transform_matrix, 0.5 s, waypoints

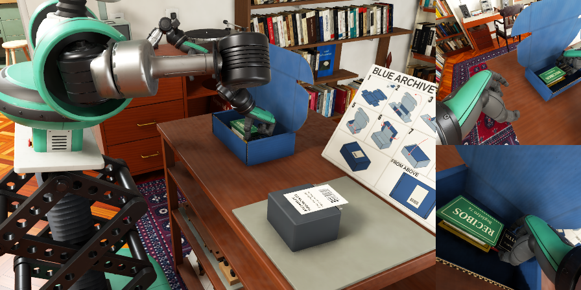R 549 -49 764, 0 -1 -100, 100 -1 0, 32, tips 16 17 125, 15 82 125, 6 45 63, -10 43 56, -22 41 51. L 502 275 892, -8 -46 -88, -99 15 1, 44, tips 15 -6 124, 15 -87 126, 6 -43 74, -10 -40 66, -21 -39 60. Base. Camera -4 -962 1298, 37 81 -46, 91 -42 -2
right matrix: 0.012 1.000 -0.003 0.549 1.000 -0.013 -0.005 -0.049 -0.005 -0.003 -1.000 0.764; gripper: 0.032; thumb: 0.016 0.017 0.125; index: 0.015 0.082 0.125; middle: 0.006 0.045 0.063; ring: -0.010 0.043 0.056; little: -0.022 0.041 0.051
left matrix: -0.134 -0.988 -0.077 0.502 -0.872 0.154 -0.465 0.275 0.471 0.005 -0.882 0.892; gripper: 0.044; thumb: 0.015 -0.006 0.124; index: 0.015 -0.087 0.126; middle: 0.006 -0.043 0.074; ring: -0.010 -0.040 0.066; little: -0.021 -0.039 0.060
base: 0.000 0.000 0.000

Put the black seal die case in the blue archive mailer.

right matrix: 0.013 1.000 -0.002 0.548 1.000 -0.013 -0.004 -0.050 -0.004 -0.001 -1.000 0.763; gripper: 0.044; thumb: 0.016 0.004 0.125; index: 0.016 0.092 0.125; middle: 0.006 0.044 0.067; ring: -0.010 0.042 0.060; little: -0.022 0.040 0.054
left matrix: -0.130 -0.988 -0.078 0.502 -0.875 0.152 -0.460 0.274 0.466 0.009 -0.885 0.891; gripper: 0.043; thumb: 0.015 -0.007 0.124; index: 0.015 -0.088 0.125; ring: -0.010 -0.041 0.066
